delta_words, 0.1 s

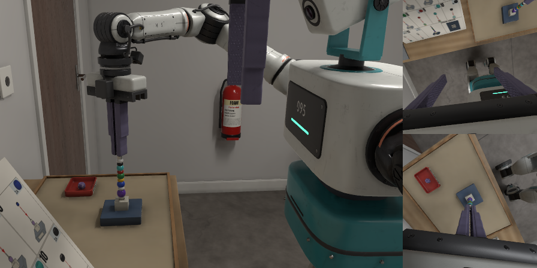R -176 277 770, 0 100 0, 86 0 -51, 4. L 58 83 505, 0 100 0, -5 0 100, 128. Base. Camera 453, 1 29 96, 100 -2 0

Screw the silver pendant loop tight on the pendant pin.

R right 0 cw 27 close 4 L right 0 B500500500
